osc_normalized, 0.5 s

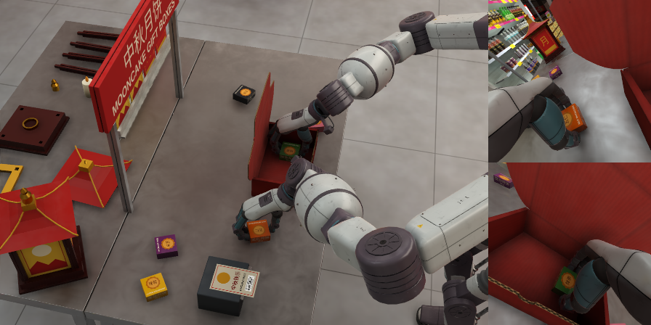R 678 -115 828, 0 0 -100, 100 -1 0, 56, tips 21 18 153, 30 95 154, 6 95 155. L 714 210 824, 0 0 -100, -93 -38 0, 55, tips 21 -21 153, 30 -96 154, 6 -96 154. Base. Camera 538 1250 2246, 14 -66 -74, -98 -21 0

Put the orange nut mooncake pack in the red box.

[-0.003, -0.004, 0.240, 0.000, 0.000, 0.000, -0.06, -0.001, -0.016, 0.001, 0.000, 0.016, 0.001, 0.000, 0.022, 0.001, 0.003, -0.001, 0.056, 0.000, 0.000, 0.000, 0.35, 0.001, -0.011, -0.003, 0.000, 0.019, 0.003, 0.000, 0.021, 0.002, 0.000, 0.000, 0.000]
